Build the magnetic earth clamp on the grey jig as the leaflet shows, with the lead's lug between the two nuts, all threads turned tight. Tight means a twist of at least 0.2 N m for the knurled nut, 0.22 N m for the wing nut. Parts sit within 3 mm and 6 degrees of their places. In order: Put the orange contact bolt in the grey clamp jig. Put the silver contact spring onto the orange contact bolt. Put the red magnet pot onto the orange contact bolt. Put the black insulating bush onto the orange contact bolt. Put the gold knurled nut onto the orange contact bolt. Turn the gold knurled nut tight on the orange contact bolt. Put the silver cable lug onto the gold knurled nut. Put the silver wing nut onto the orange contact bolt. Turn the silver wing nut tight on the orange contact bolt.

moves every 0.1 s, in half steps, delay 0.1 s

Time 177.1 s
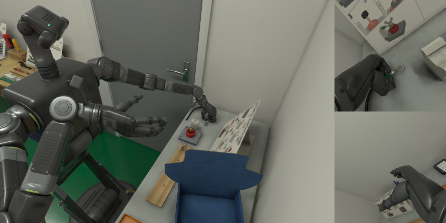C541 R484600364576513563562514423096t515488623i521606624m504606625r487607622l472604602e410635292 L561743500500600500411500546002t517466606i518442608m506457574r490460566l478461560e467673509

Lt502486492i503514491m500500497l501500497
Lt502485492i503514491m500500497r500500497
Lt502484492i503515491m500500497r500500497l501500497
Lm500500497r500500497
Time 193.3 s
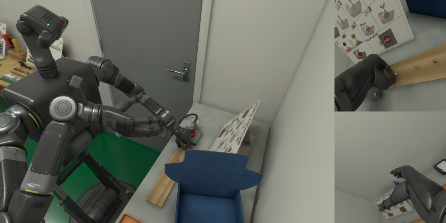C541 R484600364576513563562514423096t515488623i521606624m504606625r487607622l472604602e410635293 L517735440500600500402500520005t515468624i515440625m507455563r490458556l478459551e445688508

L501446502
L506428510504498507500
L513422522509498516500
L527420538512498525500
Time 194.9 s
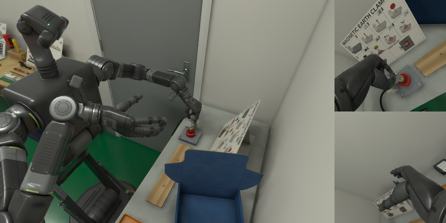C541 R484600364576513563562514423096t515488623i521606624m504606625r487607622l472604602e409635292 L530707466500600500414500552005t515468624i515440625m507455563r490457556l478458551e448666527

L497502499
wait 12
L499500498
L498506497
L498518497
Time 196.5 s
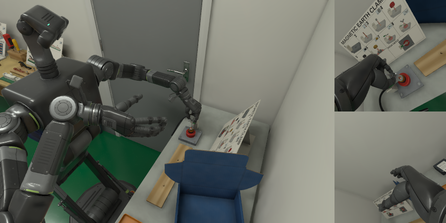C541 R484600364576513563562514423096t515488623i521606624m504606625r487607622l472604602e410635292 L530708466500600500414500551005t515468624i515440625m507455563r490457556l478458551e448667527

L499528498
L499536498
L498538497
L498532497
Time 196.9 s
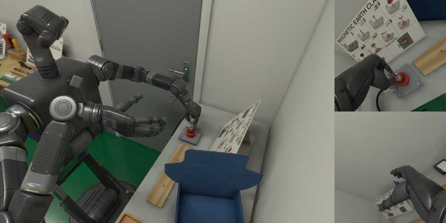C541 R484600364576513563562514423096t515488623i521606624m504606625r487607622l472604602e410635293 L530713466500600500414500551005t515468624i515440625m507455563r490457556l478458551e447669525

L499522498
L499514498
L497508499
L497506499
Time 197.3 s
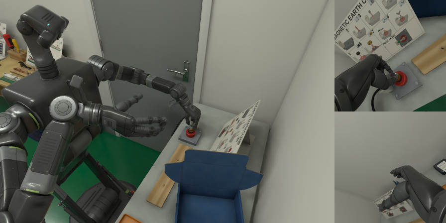C541 R484600364576513563562514423096t515488623i521606624m504606625r487607622l472604602e410635293 L530718466500600500414500552005t515468624i515440625m507455563r490457556l478458551e446672524

L499504498
L499502498
hold
hold
L499500498501512502500
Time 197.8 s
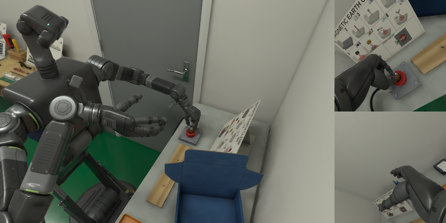C541 R484600364576513563562514423096t515488623i521606624m504606625r487607622l472604602e410635293 L530720466500600500414500551005t515468624i516440625m507455563r490457556l478458551e446672524

L499500498501526502500
L499500498500542500500t502486496i502513496
L499500498500552500500
L498500497500560500500
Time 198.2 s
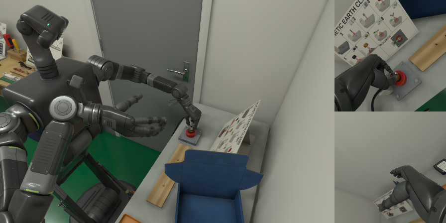C541 R484600364576513563562514423096t515488623i521606624m504606625r487607622l472604602e410635293 L530720466500600500423500564005t516468624i516440625m507455563r490457556l478458551e448669525

L498500497500562500500
L498500497498562501500
L496500498498562501500
L496500498500562500500
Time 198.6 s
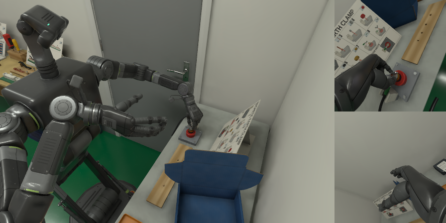C541 R484600364576513563562514423096t515488623i521606624m504606625r487607622l472604602e410635292 L530720466500600500454500589005t517468624i515439625m507455563r490457556l478458551e454665525

L495500496500562500500
L497500495500562500500t498487496i502514495
L497500495500560500500
L496500498501548502500
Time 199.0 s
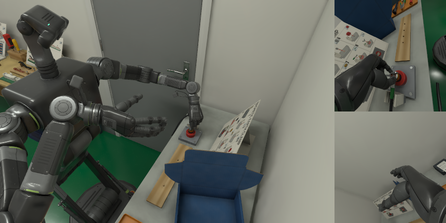C541 R484600364576513563562514423096t515488623i521606624m504606625r487607622l472604602e410635292 L530720466500600500494500600005t517468624i515440625m507455563r490457556l478458551e461667519

L496500498501534502500
L496500498500518500500
hold
hold
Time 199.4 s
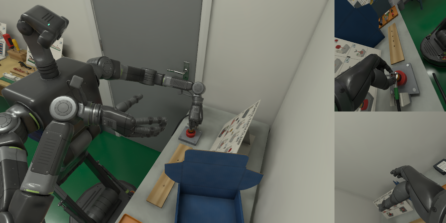C541 R484601364576513563562514423096t515488623i521606624m504606625r487607622l472604602e409635292 L530720466500600500519500598005t517468624i516440625m507455563r490457556l478458551e466667514

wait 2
Lt499493498i501506498
Lt501500500i500500501
Lt500501500i500499500
Lt500501500i500499500
Lt500502500i500498499
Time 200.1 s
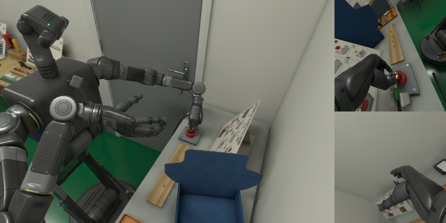C541 R484600364576513563562514423096t515488623i521606624m504606625r487607622l472604602e409635292 L530720466500600500519500598007t517469625i515439626m507455562r490457556l478458551e466667514

Lt500502500i500497500
Lt500503500i500497500
hold
hold
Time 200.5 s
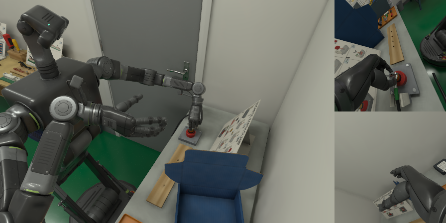C541 R484601364576513563562514423096t515488623i521606624m504606625r487607622l472604602e409635292 L530720465500600500519500598011t516472625i516436625m507455562r490457556l478458551e466667514

hold
L498492501
L498484501t500502500
L499468498
L498452497t499500500i500499500m500501504r500501504l500501503
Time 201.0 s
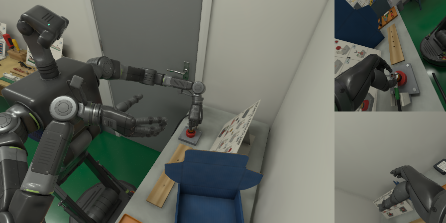C541 R484601364576514563562514423096t515488623i521606624m504606625r487607622l472604602e410635293 L530718466500600500519500598013t516474624i515435625m507455562r490457556l478458551e466667514

L497448499m500502507
L498458501i500499500m500502507r500502507l501502506
L497474499m500500503l500501503
Lm500500502r500499503l500500503
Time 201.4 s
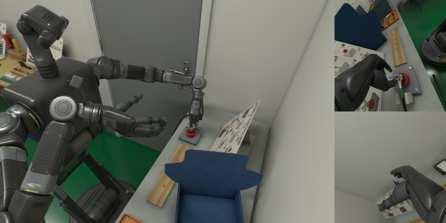C541 R484600364576513563562514423096t515488623i521606624m504606625r487607622l472604602e410635292 L530710465500600500519500598013t516474624i516434625m507458569r490459562l478460556e467664516

Lm500500502r500500502l500500502
Lr500500502
Lm499500502
Lm499500502r500501501l501500501
Lr500501501
Lm500499502
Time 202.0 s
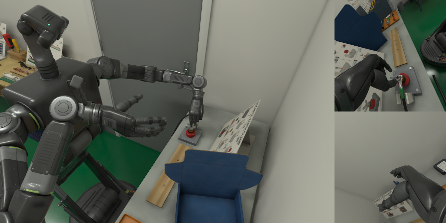C541 R484601364576513563562514423096t515488623i521606624m504606625r487607622l472604602e410635292 L530709465500600500519500598013t516474624i516434625m506458572r490459565l478461558e467664516

Li499500500l500500501
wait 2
L497498502499482487500
L495500503498460473500
L493498504499434479500
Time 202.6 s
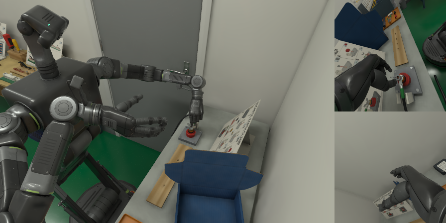C541 R485601363576514563562514423096t515488623i521606624m504606625r487607622l472604602e409635292 L530710466505600500512499599013t516474624i515433625m506457574r490460566l479461560e466663518

L496496500498418497500
L501496497497408506500
L502496496496404509500e469492523
L501496497494402510500
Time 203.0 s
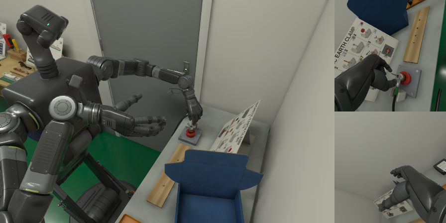C541 R484600364576513563562513423096t515488623i521606624m504606625r487607622l472604602e409635292 L530710466507600504458500591013t516474624i515433625m506457574r490460566l479461560e454660528

L501498497492404510500
L499498498491404508500e477546485
L500498500491402505500
L498498501494402501500
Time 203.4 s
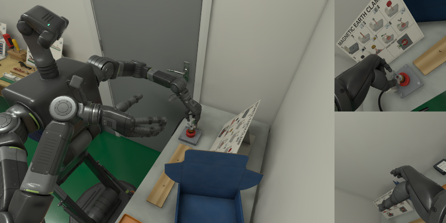C541 R484600364576513563562514423096t515488623i521606624m504606625r487607622l472604602e410635292 L530710466499600500411499547013t516474624i515433625m506457574r490460566l479461560e449663528

L500496500496406500500
L499498498496424500500
L499500498498448501500
L499512498500472500500
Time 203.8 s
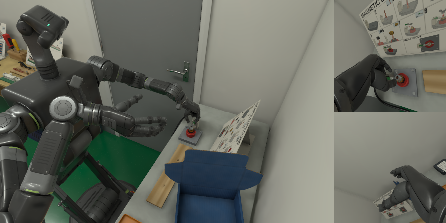C541 R484600364576513563562514423096t515488623i521606624m504606625r487607622l472604602e410635293 L530709466500600496400500492013t516474624i515433625m506457574r490460566l479461560e448676520

L496522498
L497528499
L497524499
L499518498
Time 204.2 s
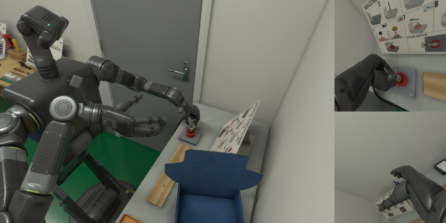C541 R484600364576513563562514423096t515488623i521606624m504606625r487607622l472604602e410635293 L530714466501600496401500483013t516474624i515433625m506457574r490460566l479461560e447680516

L499510498500504500500
L499504498503522501500
L500500500503546501500
L497498499504578500500
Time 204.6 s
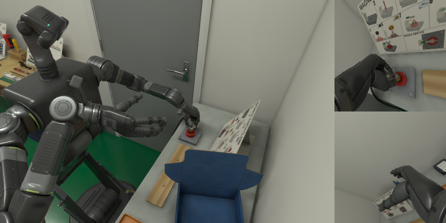C541 R484600364576513563562514423096t515488623i521606624m504606625r487607622l472604602e410635293 L530716466500600497400500493013t516474624i515433625m506457574r490460566l479461560e447680517

L497498499506600499500
L499496498507606496500
L498496497506602494500t499500500
L498496497505596492500t498500500
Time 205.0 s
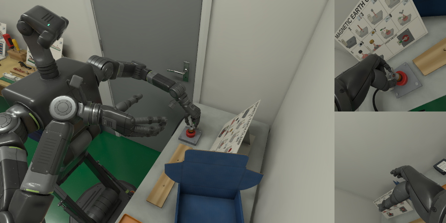C541 R484600364576513563562514423096t515488623i521606624m504606625r487607622l472604602e410635293 L530716466500600502416499554014t516473625i515432626m506457574r490460566l479461560e449665528

L497496499507592491500i501501500
L497496499506592490500t498499500
L497496499503596489500
L497498499500602488500t497499499i500502499
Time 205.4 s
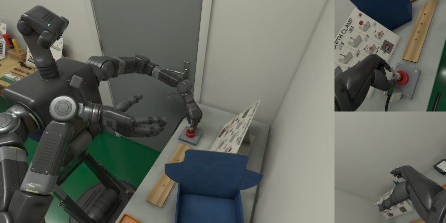C541 R484600364576513563562514423096t515488623i521606624m504606625r487607622l472604602e410635292 L530716466508600504464499593014t516473625i515432626m506457574r490460566l479461560e455656529

L496498500499610487500
L496498500498616485500
L497498499496618489500t498500500i500501500
L498498501496618493500t500496499i500504499e574508424
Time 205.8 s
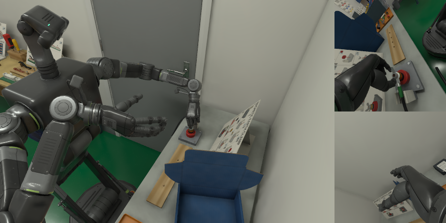C541 R484600364576514563562514423096t515488623i521606624m504606625r487607622l472604602e410635292 L530716466516598493536500593013t515473624i515433625m506457574r490460566l479461560e462662521

L500496500498602497500t501490498i501509498m500500497r500500497l500500498
L500496500499574498500t502485496i502513496l501500497
L497496499502526499500t501488497i502510497m500500497r500500497
L496494500502478499500t499494499i500504499m500500497r500500497l501499498
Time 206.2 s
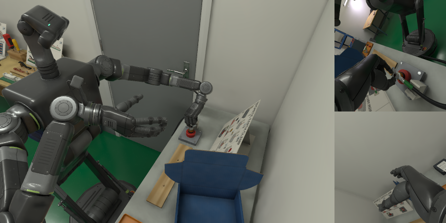C541 R485601364576514563562514423096t515488623i521606624m504606625r487607622l472604602e410635292 L530716466511598482583501556000t517465622i517443623m506457571r490460563l479460557e475663508

L496492500504430502500t498501501i499497502m500500497r500500497l500500498
L496486498505396504500t498510503i498489504m500500499r500500499l500500499
L496484498507378508500t499511502m500500502r500500505l500500502
L498482497504374511500i499493501m500500503r500499504l500500502
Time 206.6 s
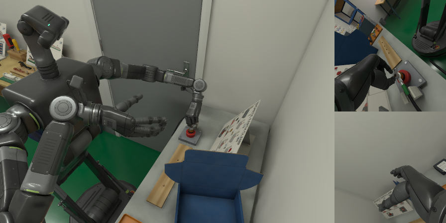C541 R484600364576513563562514423096t515488623i521606624m504606625r487607622l472604602e410635292 L530715466516598492546500589006t515468624i516438625m506457569r490460561l479460555e468662516

L500482496501380513500r500499504
L502482496497394511500m500500502l500500502
L502486496498402508500m500500502
L500490496496406509500m500500502e474484522
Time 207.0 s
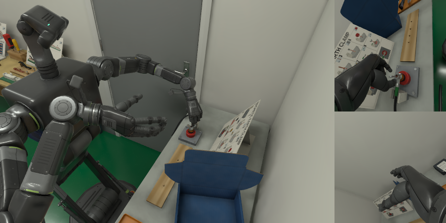C541 R484600364576513563562514423096t515488623i521606624m504606625r487607622l472604602e409635292 L530712466509600503471500596013t515473624i515434625m506457572r490459566l479460558e458654529

L500494496493406509500l500501501e462546502
L499498498491404508500e448608475
L501498502492396507500e454618457
L499498503491386505500
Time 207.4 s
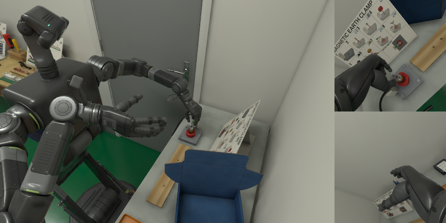C541 R484601364576513563562514423096t515488623i521606624m504606625r487607622l472604602e410635292 L530711466501600501419500559013t515473624i515433625m506457574r490459566l478461560e451661529

L500498500492378502500
L500498500493374500500
L499498498493372500500
L498500497495378499500
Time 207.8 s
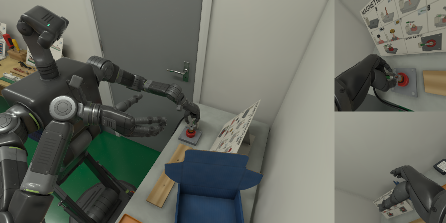C541 R484600364576513563562514423096t515488623i521606624m504606625r487607622l472604602e410635292 L530711466501600495402500481013t515473624i515433625m506457574r490459566l478461560e447680517

L497508495497404499500
L495516496500436500500
L496522498500468500500
L497524499
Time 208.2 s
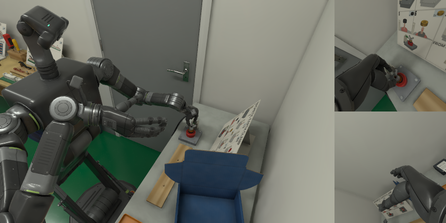C541 R484601363576513563562514423096t515488623i521606624m504606625r487607622l472604602e410635293 L530713466505600494429500430013t515473624i515433625m506457574r490459566l478461560e451691499

L497516499
hold
hold
L499498498500504500500
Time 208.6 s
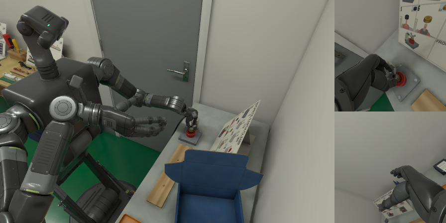C541 R484600364576513563562514423096t515488623i521606624m504606625r487607622l472604602e410635293 L530716466506600494430500428013t515473624i515433625m506457574r490459566l478461560e450692497

L499498498501524502500
L500498500504550502500
L500498500504584502500
L498498501506608503500e479430607
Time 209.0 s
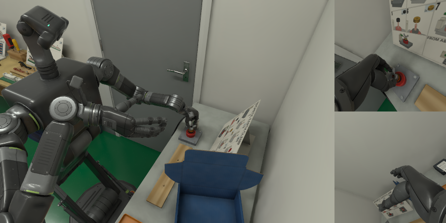C541 R484601363576513563562514423096t515488623i521606624m504606625r487607622l472604602e410635293 L530716466504600495420500440013t515473624i515433625m506457574r490459566l478461560e449691501

L497496499505622501500
L499496498507628500500
L499496498506622499500
L498496497507616496500t498500500
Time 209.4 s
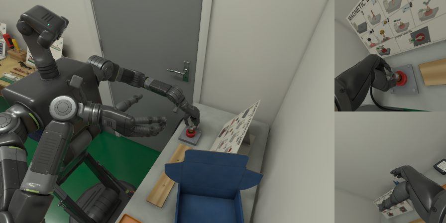C541 R484600364576513563562514423096t515488623i521606624m504606625r487607622l472604602e410635293 L530717466499600500403499524014t516473624i515432625m506457574r490459566l478461560e447675521

L498496497506606494500
L499496498505598492500
L497496499504594491500i500502500
L497496499503594489500i501502500
